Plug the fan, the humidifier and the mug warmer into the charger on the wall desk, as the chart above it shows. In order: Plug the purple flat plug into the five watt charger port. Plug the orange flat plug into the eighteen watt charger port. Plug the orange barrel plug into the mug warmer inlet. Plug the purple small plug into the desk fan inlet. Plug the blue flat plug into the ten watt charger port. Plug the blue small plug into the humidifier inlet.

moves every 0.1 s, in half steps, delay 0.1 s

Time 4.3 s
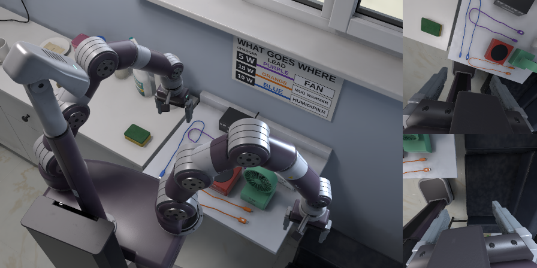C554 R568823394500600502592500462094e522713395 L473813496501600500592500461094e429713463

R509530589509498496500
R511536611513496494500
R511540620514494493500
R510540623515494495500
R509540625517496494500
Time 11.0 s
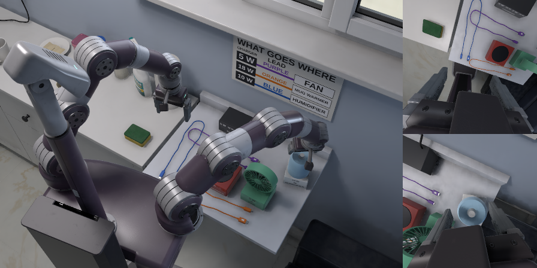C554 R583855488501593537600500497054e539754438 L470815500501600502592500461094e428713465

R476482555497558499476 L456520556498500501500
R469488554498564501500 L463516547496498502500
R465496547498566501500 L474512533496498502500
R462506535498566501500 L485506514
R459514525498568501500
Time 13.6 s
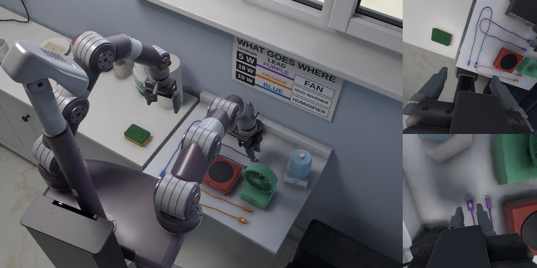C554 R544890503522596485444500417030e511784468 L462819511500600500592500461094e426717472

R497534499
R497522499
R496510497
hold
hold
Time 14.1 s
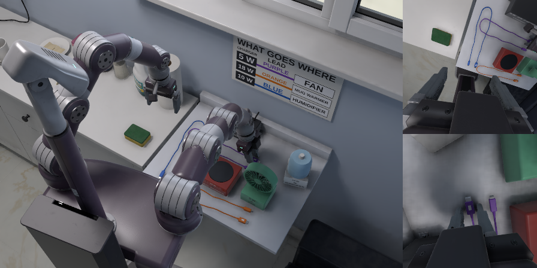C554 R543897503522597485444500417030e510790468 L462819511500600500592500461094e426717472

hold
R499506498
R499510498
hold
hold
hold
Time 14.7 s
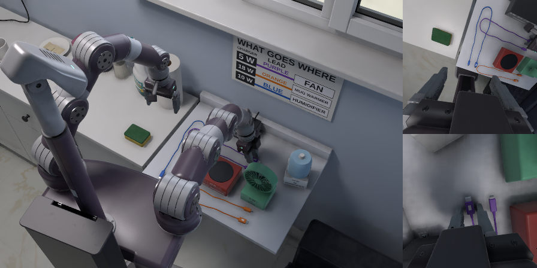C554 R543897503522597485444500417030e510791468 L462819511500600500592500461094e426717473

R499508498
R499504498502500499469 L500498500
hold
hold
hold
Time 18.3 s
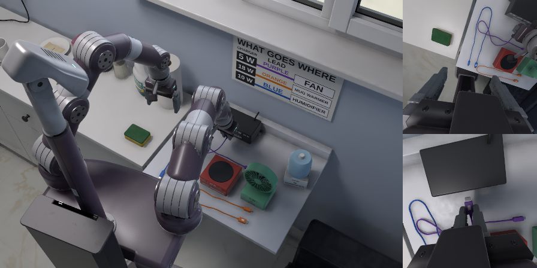C554 R519884523514597521585499447016e500770473 L462819511500600500592500461094e426717473

R466500517500502500500
R454506528
R452514529
R468520525503500501500
R489522519
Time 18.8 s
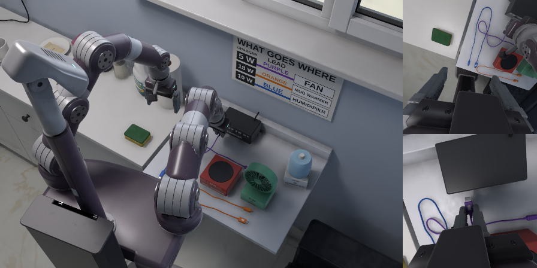C554 R510886529514597521584499446016e493776475 L462819511500600500592500461094e426717473

R503518510
hold
hold
hold
hold
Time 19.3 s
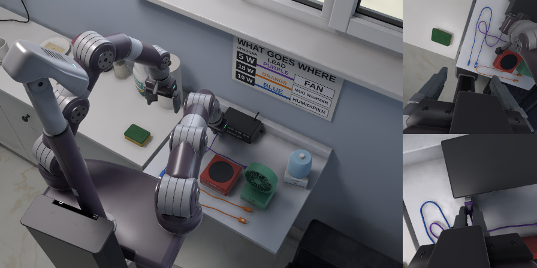C554 R510890532514597522584500446016e493780475 L462819511500600500592500461094e426717472

R503498501
R504498504
R505496506
R505498506
R506498508
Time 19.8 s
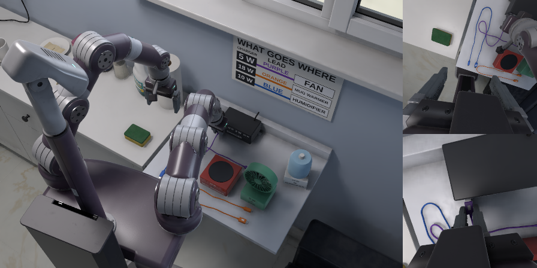C554 R511889533514597522584500446016e494781475 L462819511500600500592500461094e426717473

R507498510
R507498510
hold
hold
hold
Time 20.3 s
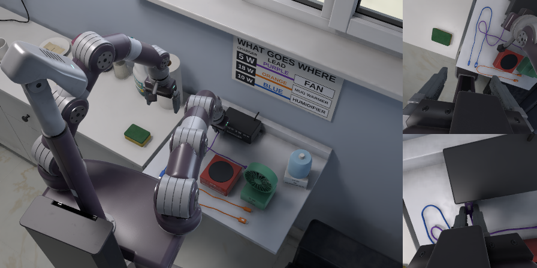C554 R511889534514597521584500446016e494782475 L462819511500600500592500461094e426717473

R507498510
R509498513
R508498512
hold
hold
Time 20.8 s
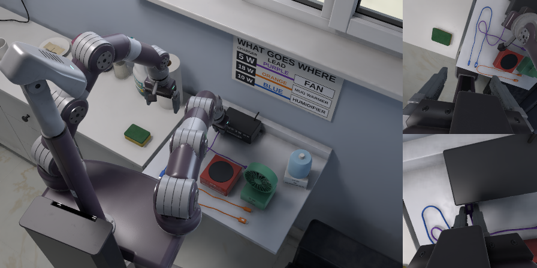C554 R512889534513597520584500446016e494784475 L462819511500600500592500461094e426717473

R503498505
R499498498
R498498496
hold
R498498496
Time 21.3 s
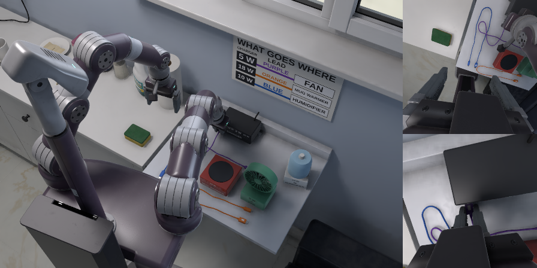C554 R512890534514597522584500446016e494782475 L462819512500600500592500461094e426717473

hold
hold
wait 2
R497498495
hold
hold
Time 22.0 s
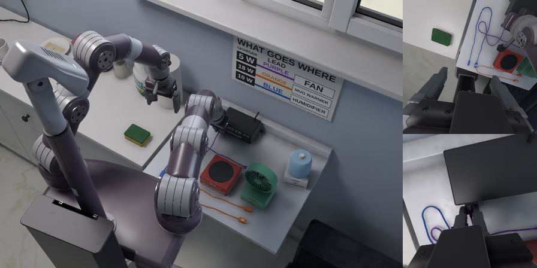C554 R512890534514596522584500446016e494782475 L462819511500600500592500461094e426717472

R497498495498500501515
R496494493498500501510
R493472490
R493454481500504500500
R502452450499520498500
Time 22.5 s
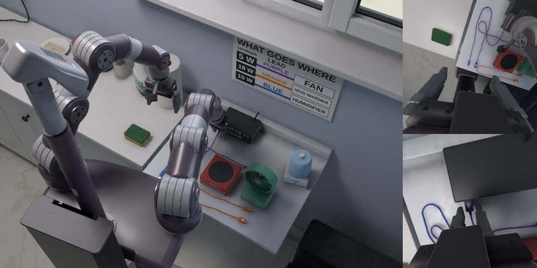C554 R511886533514597522584500446026e494775475 L462819511500600500592500461094e426717472

R511458416500536500504
R518466393500546500500
R520472380500550500500
R520480376500554500500
R519486374498554501500
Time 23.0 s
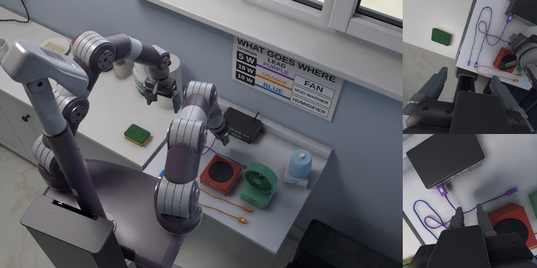C554 R515876507521597516558501419030e495758464 L462819511500600500592500461094e426717473

R519490374498554501500
R521492373498556501500
R519496372498556501500
R519502372498554501500
R519510374498556501500e517498445
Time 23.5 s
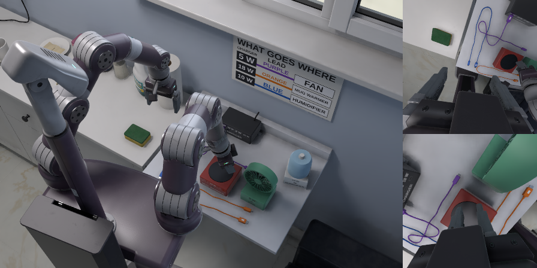C554 R520874473524597503510501401030e497753445 L462819511500600500592500461094e426717473

R520516376500558500500e521506449
R526526386499558498500e525518456 Le499502498
R528534401498556496500e531530469 Le500498500
R522534424498544496500e529530483 L499498498501500502500
R515528450498530496500 L497500499
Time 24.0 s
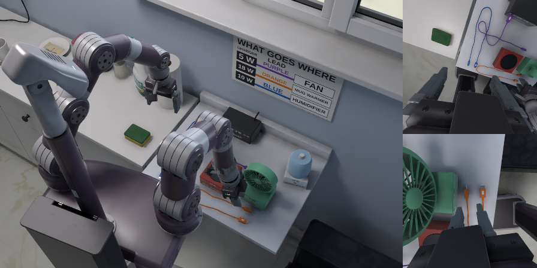C554 R527881443523597490459501409030e505758435 L462819511500600500592500461094e426717472

R507514474498516496500
R500502491499506498500
R498498496
hold
R499502498500498500500
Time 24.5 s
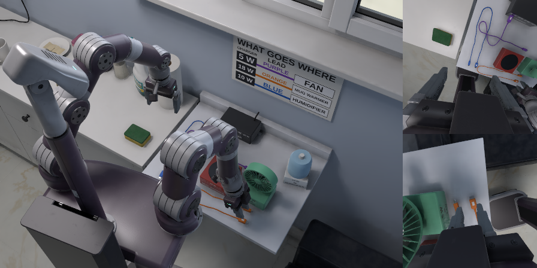C554 R528884438523597487449500414030e506760433 L462819511500600500592500461094e426717472

R498516492500494500500e504516503 Le501498502
R497530486500488500500e508528503 Le501496502
R497536490500488500500e508534503 Le501496502
R496536493500492500500e506536504 Le501498502
R498532496e504532503 Le503500501
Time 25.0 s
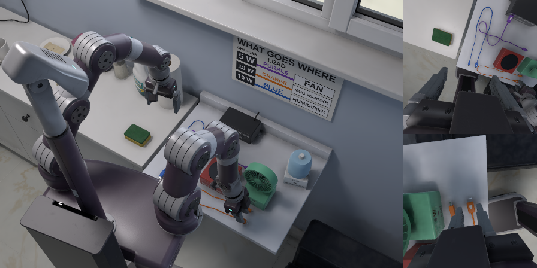C554 R528891436523597488456500410030e508768434 L462819511500600500592500461094e426717473

R499526498500500500500
R498520501
R498514501
R499502498500500500500
hold
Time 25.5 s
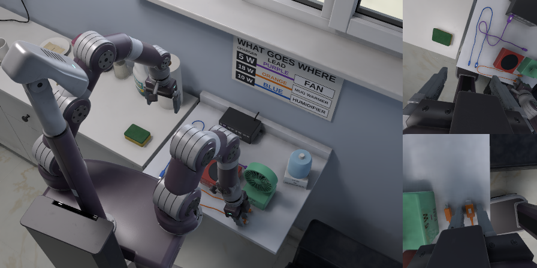C554 R528896436523597488457499410030e508771435 L462819511500600500592500461094e426717473

hold
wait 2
R498498501
R496498502502500499470
R496500502
R498502501
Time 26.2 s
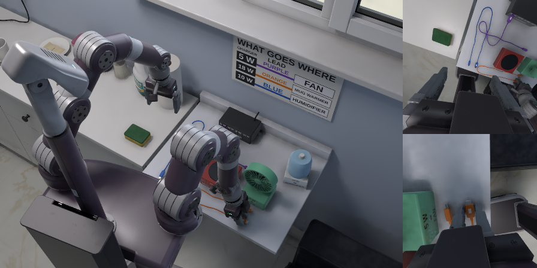C554 R528896436523597488457500410016e508771435 L462819511499600500592501461094e426717473

hold
hold
R493478504
R483452506502498499500
R463442516501496502500
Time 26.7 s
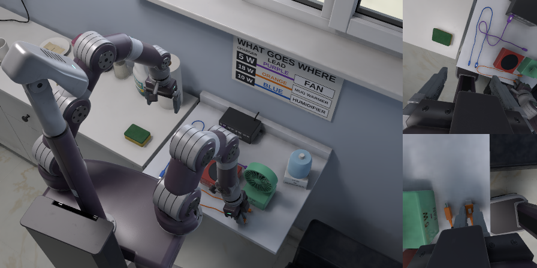C554 R527893437523597489457500410016e505766434 L462819511499600500592501461094e426717473

R445446528501494502500
R435454539501490502500
R431462546500486504500
R428472548500480504500
R427478550500474504500
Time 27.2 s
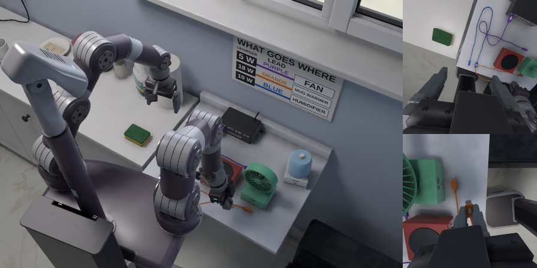C554 R512880447523597492466500406016e492755441 L462819511499600500592501461094e426717473

R426484553500468504500e449484523
R426492553500460504500e445496516
R427496555500454504500e448500517
R429498558500450504500e453504517
R431502564499444503500e457506517 Le500500500
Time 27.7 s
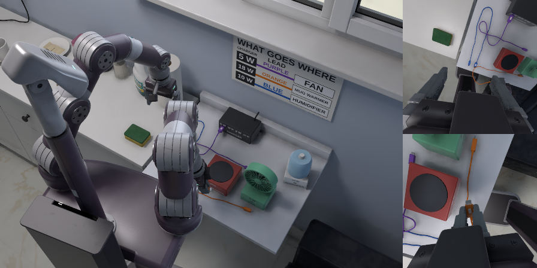C554 R492877462523597500502500400016e478753447 L462819511499600500592501461094e426717473

R438502565501438502500e462508523
R455502572501434502500e478506527
R475502575500434500500e495510530
R505500576502440499500e514508533
R528498578502450499500
